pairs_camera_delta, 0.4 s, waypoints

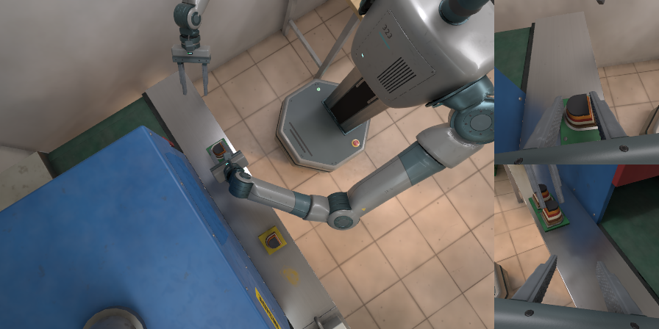R -199 -283 1039, -3 75 66, -100 -4 -1, 68. L -117 -63 1075, -38 -51 77, 84 -54 6, 46. Base. Camera 1143, 1 -10 -100

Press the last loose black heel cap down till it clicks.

R: position x=+0 y=+0 z=+0 | L: position x=+0 y=-1 z=-7 rotation rx=-0.2 ry=+0.0 rz=+0.0 grip=+5 | base forward=+0 left=+0 turn_left=+0.0
